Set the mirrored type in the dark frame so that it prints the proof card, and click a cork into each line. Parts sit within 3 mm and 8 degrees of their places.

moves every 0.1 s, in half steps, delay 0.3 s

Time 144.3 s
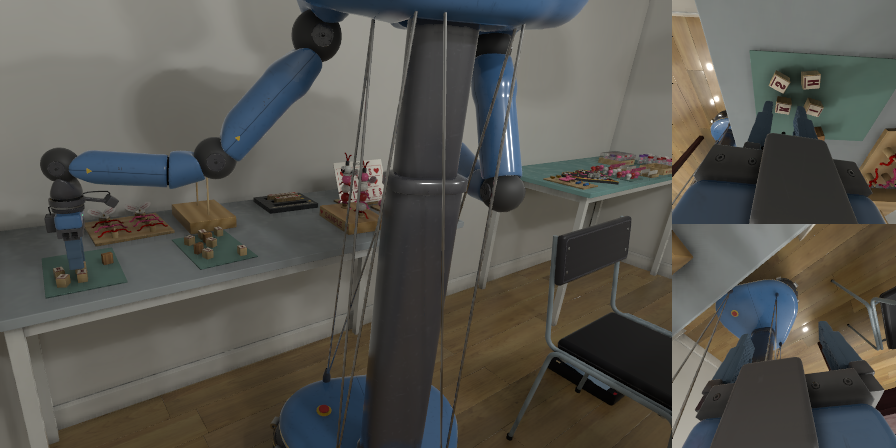C520 R586609578500600500597500523094e604565501 L358618478500600500454500589032e434555502

hold
hold
L500514500
L502530500
L502532500
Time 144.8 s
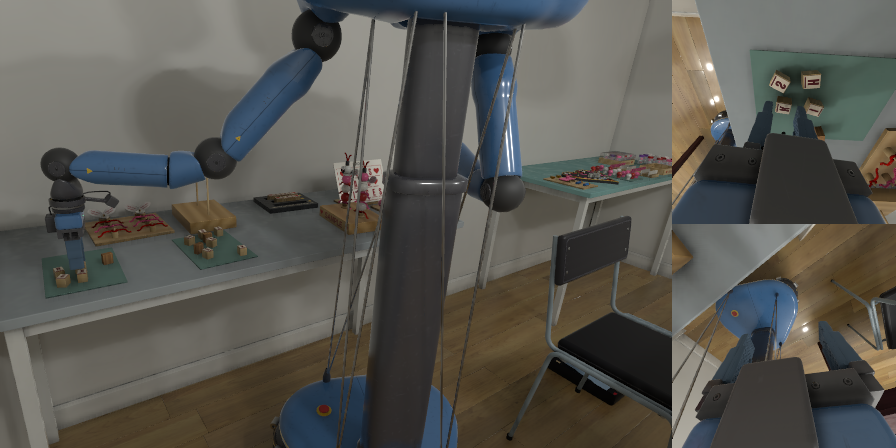C520 R586609578500600500597500523094e604565501 L358618478500600500454500589032e434555502

L500526500
L500514500
L500504500
hold
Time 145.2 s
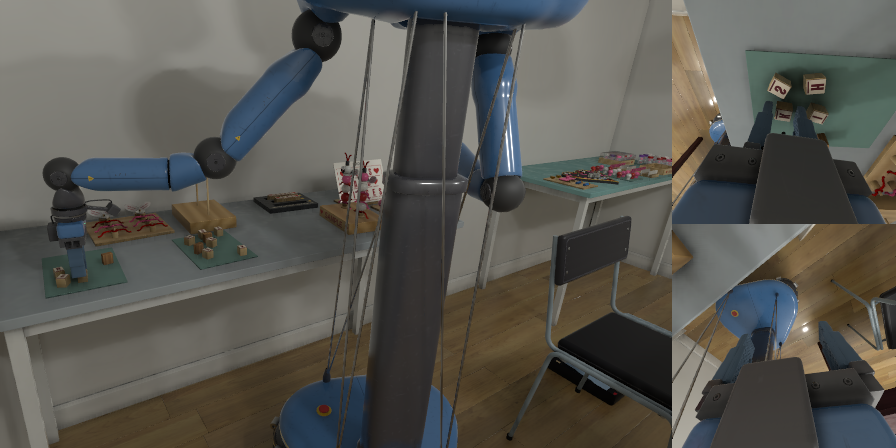C520 R586609578500600500597500523094e604565501 L358624478501600500455500589032e433555502

hold
L500500500500500500486
hold
hold
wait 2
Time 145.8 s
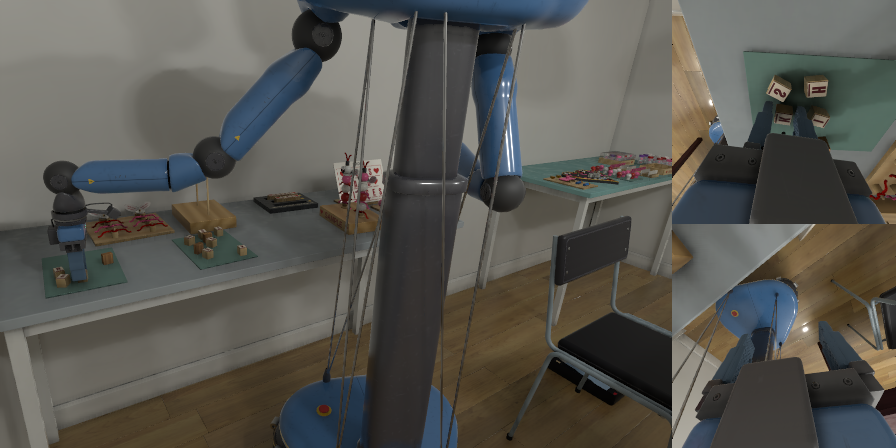C520 R586609578500600500597500523094e604565501 L358625478500600500455500589032e433555502

hold
L500496500500500500494
L500484500
L502470502
L510454514
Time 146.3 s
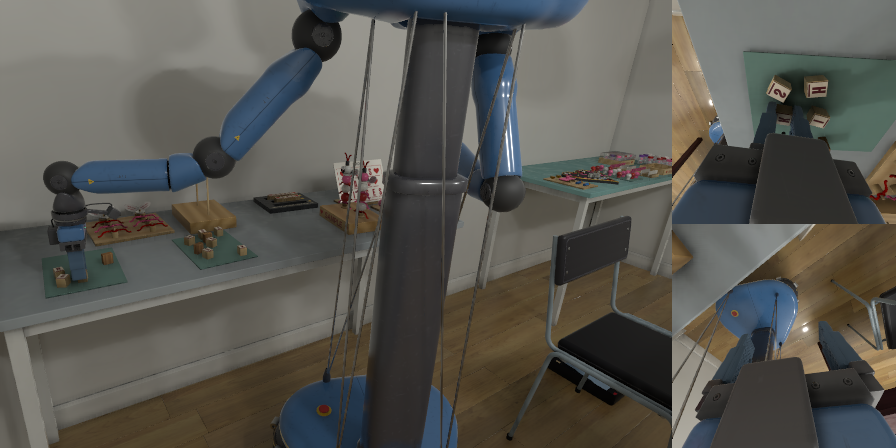C520 R586609578500600500597500523094e604565501 L358625478500600500455500589023e433555502

L521442532
L541442559
L559450586500498500500
L572464607500498502500
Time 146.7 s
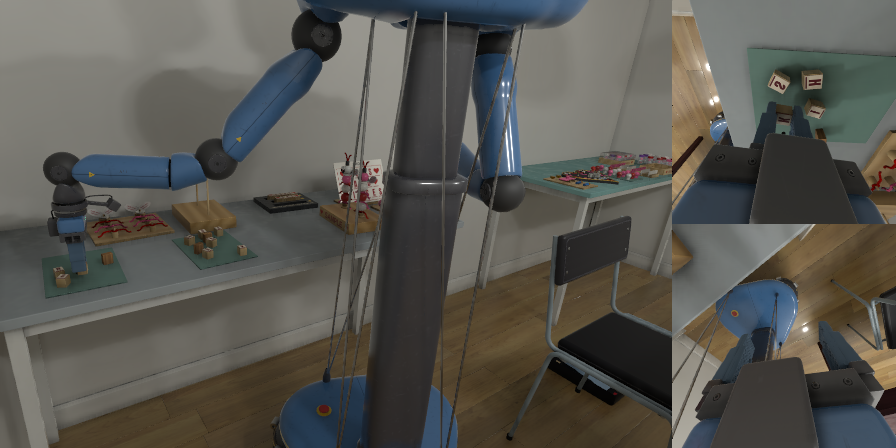C520 R586609578500600500597500523094e604565501 L359617480500600500455500589023e437558504

L579478616501498504500
L580488620501498506500
L578492622501498508500
L580496622503498507500
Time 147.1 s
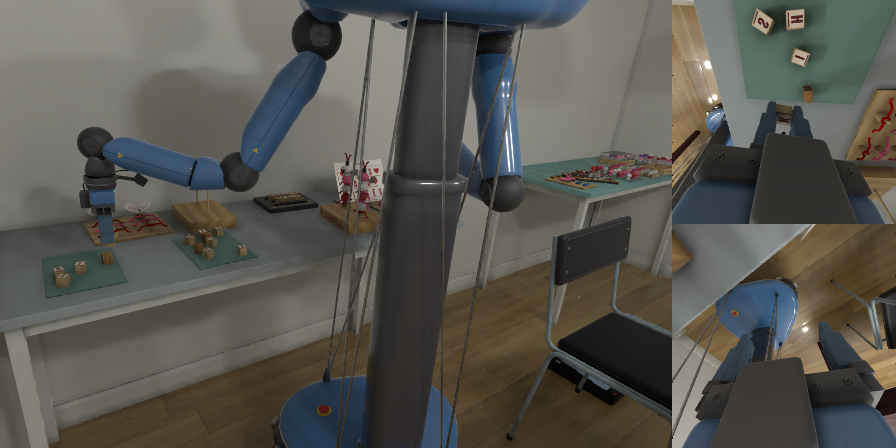C520 R586609578500600500597500523094e604565501 L373607500498600499454500589023e453569514

L582500622505498505500
L582502620506498503500
L582500620506498503500
L582500622506498501500
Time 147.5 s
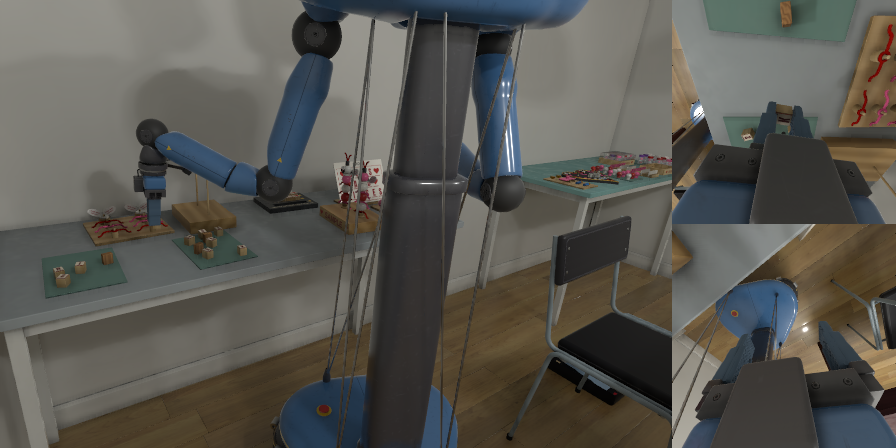C520 R586609578500600500597500523094e604565501 L390605527492600500452496588023e472575521

L582500622508498499500
L582498624509498497500
L580498624507498497500
L578498624507498497500
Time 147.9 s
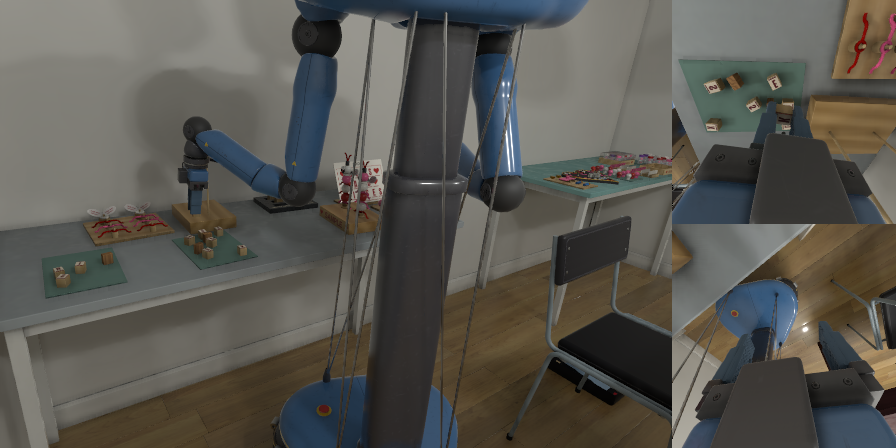C520 R586609578500600500597500523094e604565501 L408605554490599503451492587023e483576522

L578496624507500495500
L579496626505500495500
L579496626503498494500
L582496624501498494500
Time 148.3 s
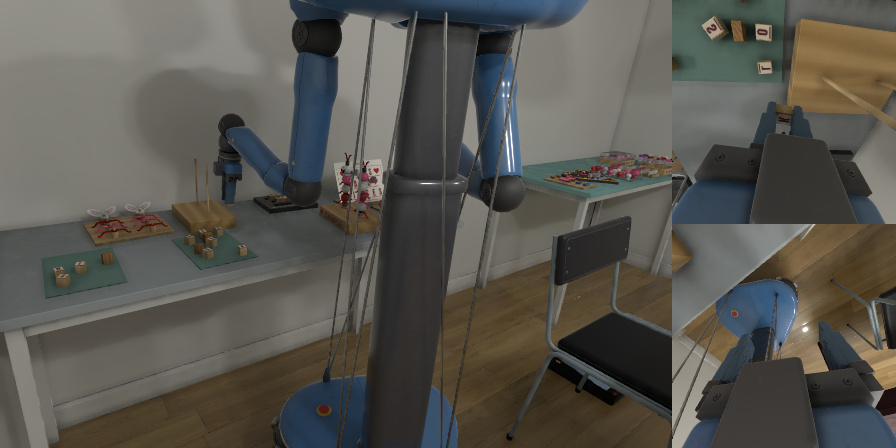C520 R586609578500600500597500523094e604565501 L426604581491599508450489586023e483576526

L586498623499498494500
L589502619495498493500
L590506613493498493500
L583510606491498493500
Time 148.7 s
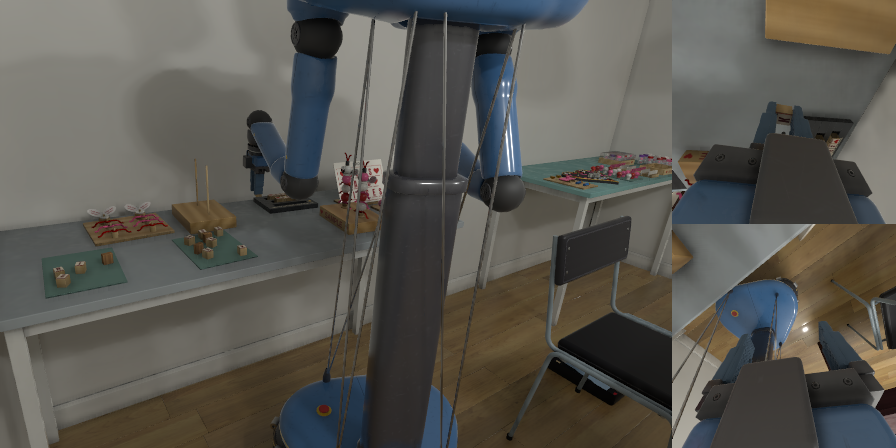C520 R586609578500600500597500523094e604565501 L444603609495600508449490585023e480573540

L574514599491498494500
L563520589
L549526576500498500500
L535534558
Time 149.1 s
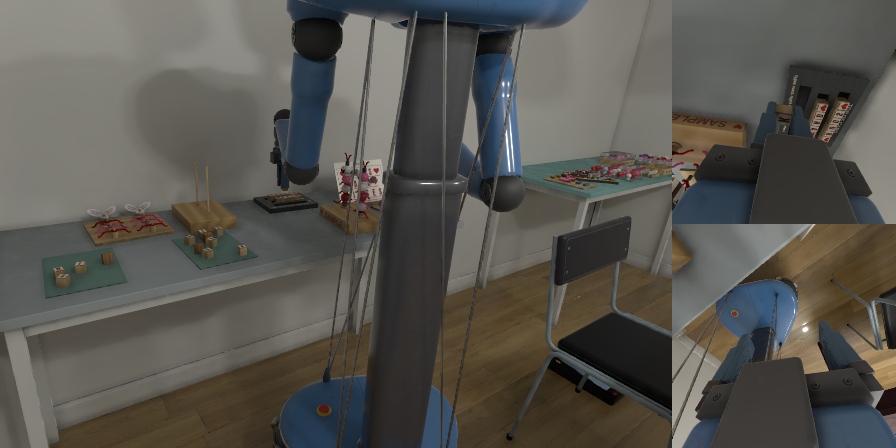C520 R586609578500600500597500523094e604565501 L462605633499600501447499585023e480566560

L526540543
L514536525
L504524511
L502512502
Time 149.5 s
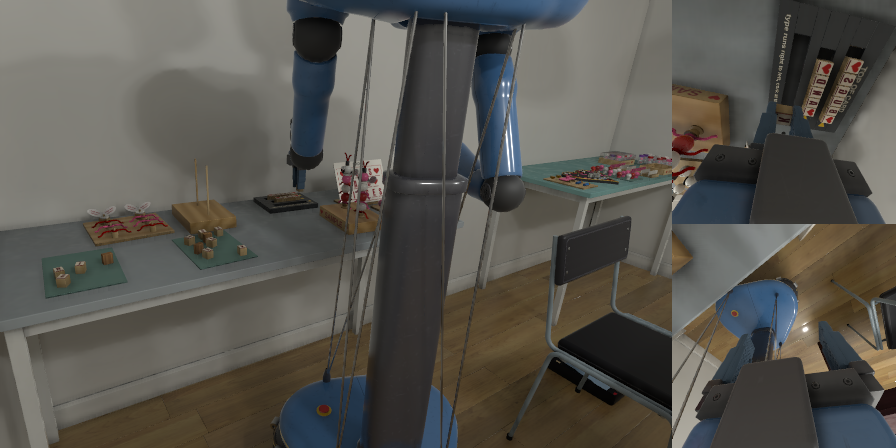C520 R586609578500600500597500523094e604565501 L472612648499600499446500584023e483560570

L500504500
L500500500
hold
hold
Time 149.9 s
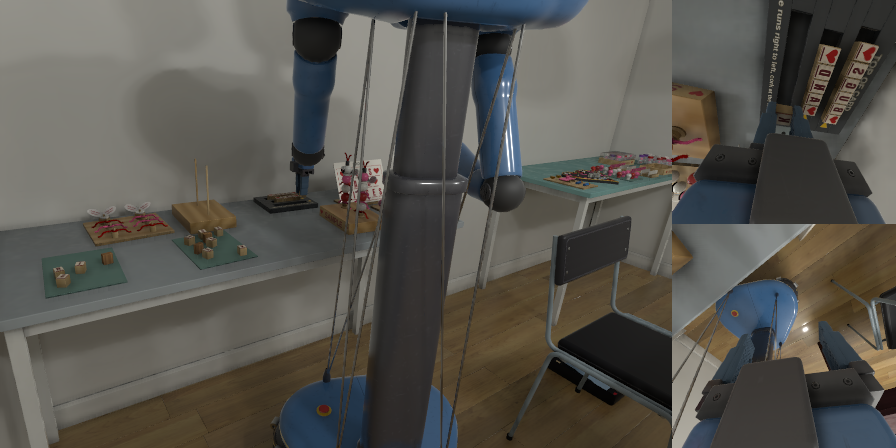C520 R586609578500600500597500523094e604565501 L473617650500600500446500584023e483560571

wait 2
L502502500
L504504503500498500500
L504506503
L502510502
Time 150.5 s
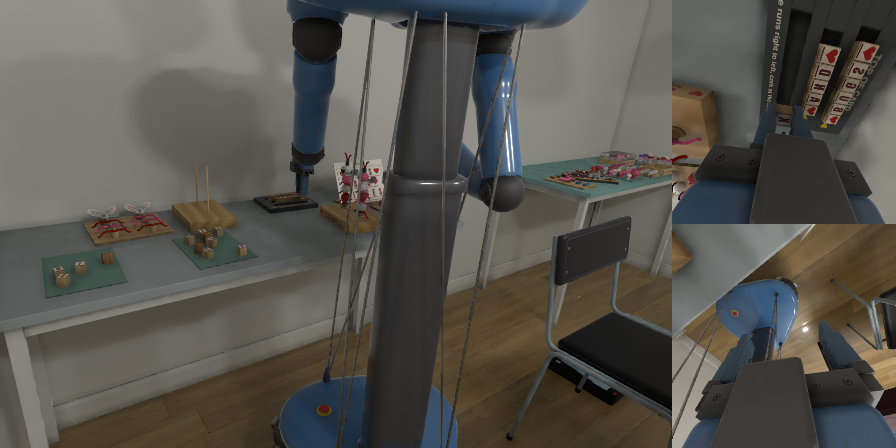C520 R586609578500600500597500523094e604565501 L473617651500600500446500584023e483560571

L500516500
L500520500
L502522500
L504518503
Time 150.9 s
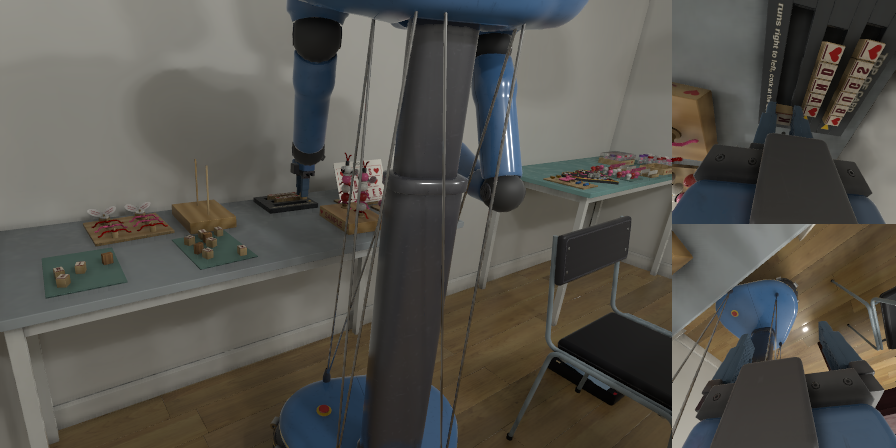C520 R586609578500600500597500523094e604565501 L474619651500600500446500584023e483559572

L504512503
L504506503
L504502503
hold
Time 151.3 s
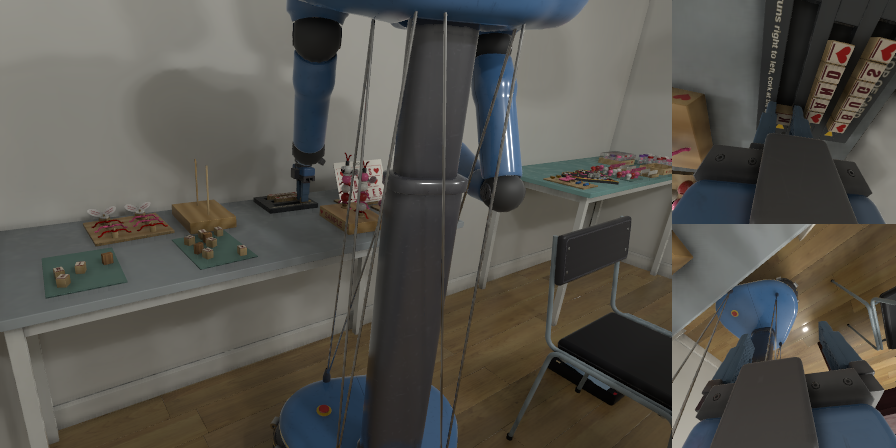C520 R586609578500600500597500523094e604565501 L474623651500600500446500584023e483559572

hold
L502500500500500498510
L502500500500500498509
L502500500500500500500
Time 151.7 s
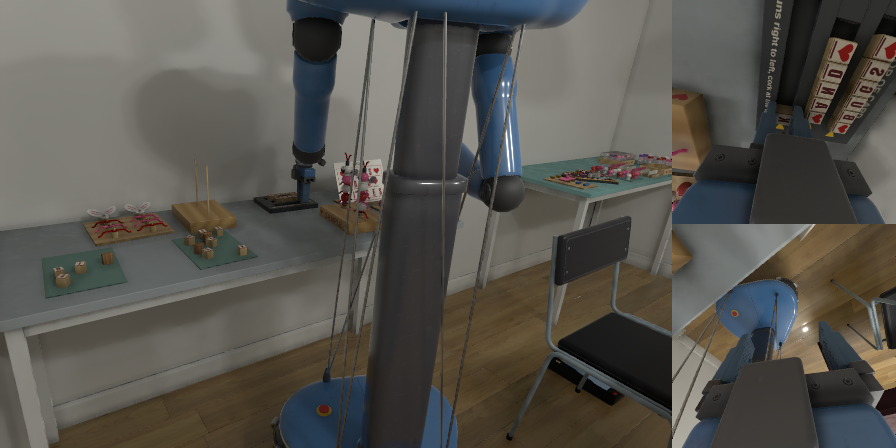C520 R586609578500600500597500523094e604565501 L474624651499600500446500584023e483559572

hold
hold
hold
L498490500
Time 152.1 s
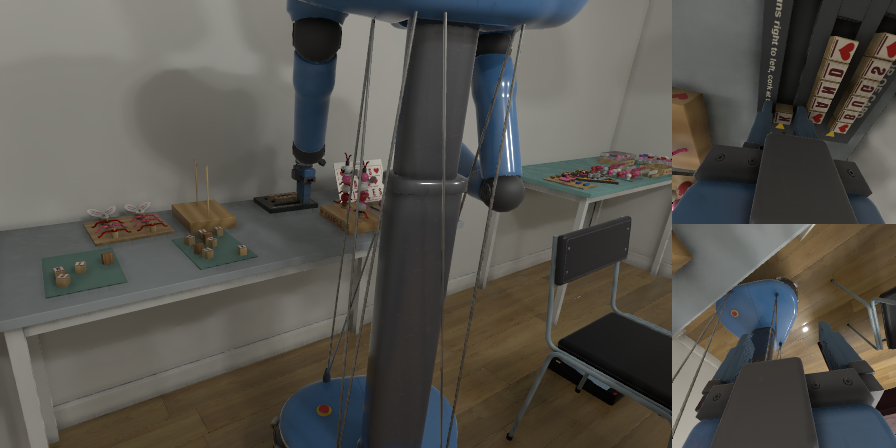C520 R586609578500600500597500523094e604565501 L475624652500600500446500584033e483559572

L498476500
L492460489
L480446471
L462444443500502500500
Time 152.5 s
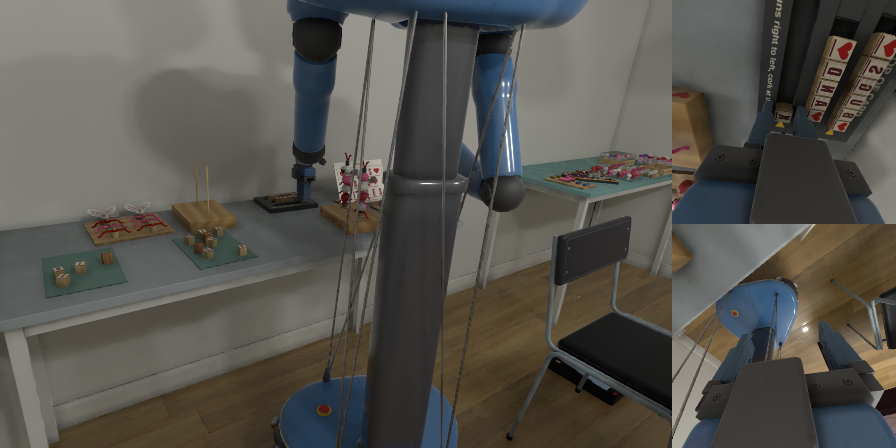C520 R586609578500600500597500523094e604565501 L474621652500600500446500584032e483559572

L441452414500504500500
L425466395502506500500
L415476385504506501500
L407484382506504503500
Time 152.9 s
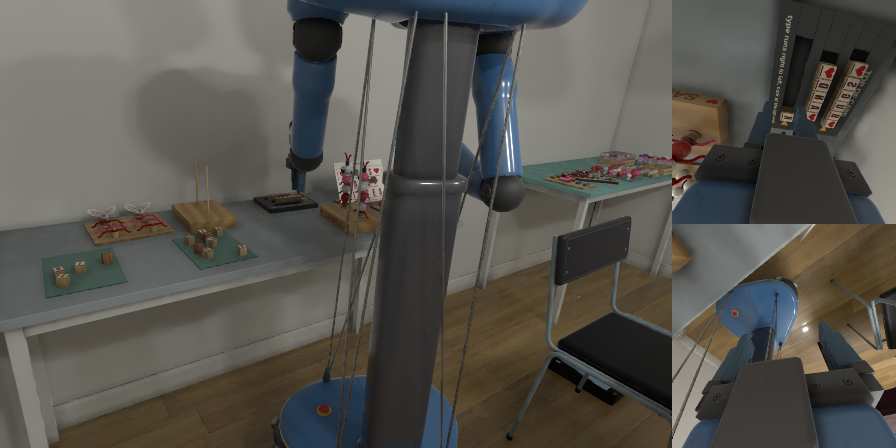C520 R586609578500600500597500523094e604565501 L466610640500600501447499585032e481565562

L405490384507504505500
L407494382505506507500
L410498379503506507500
L410500379501504506500
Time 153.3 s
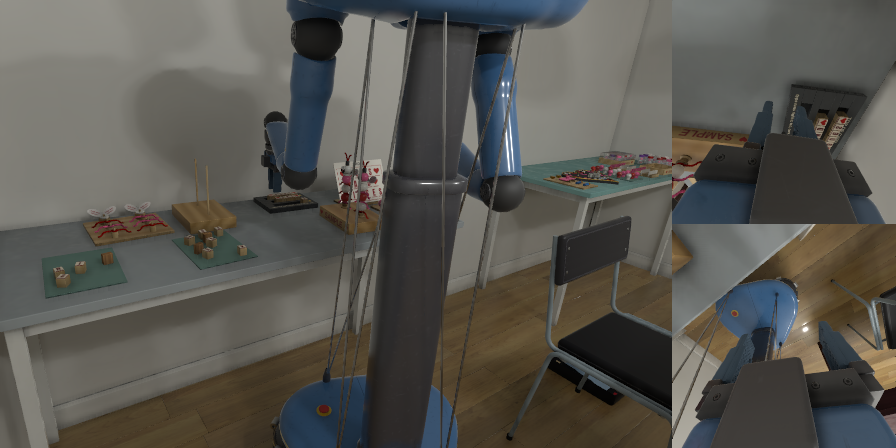C520 R586609578500600500597500523094e604565501 L446606614498600506450494586032e479573542

L410500377497504508500
L410500377495504507500
L410502377495504505500
L410500377495506503500
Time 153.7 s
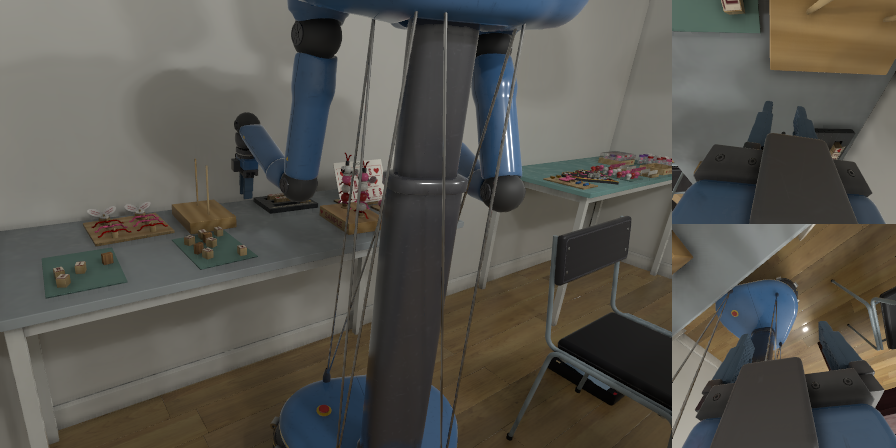C520 R586609578500600500597500523094e604565501 L427605587494599508454490588032e481575528

L408498378493506503500
L406498378493504503500
L405498380493504503500
L405498382492504501500
